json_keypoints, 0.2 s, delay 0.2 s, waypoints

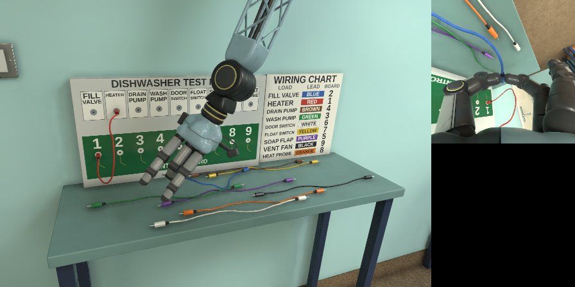R 695 248 113, 31 40 -86, -53 82 19, 5, tips 0 -16 158, 30 98 175, 0 12 161, -30 98 175. Camera 118 626 450, 70 -62 -34, -66 -75 3
{"arm": {"points": [658.7, 200.5, 216.4, 702.0, 238.2, 110.4, 688.8, 258.6, 115.1], "thumb": [0.0, -16.2, 158.1], "index": [30.3, 97.5, 175.1], "middle": [0.0, 11.9, 161.3], "ring": [-30.3, 97.9, 175.0]}}

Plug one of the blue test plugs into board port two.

{"arm": {"points": [662.1, 146.6, 237.6, 715.7, 164.8, 131.3, 714.5, 184.2, 135.9], "thumb": [0.0, -0.7, 148.0], "index": [30.3, 96.9, 175.2], "middle": [0.0, -15.2, 142.4], "ring": [-30.3, 96.9, 175.2]}}
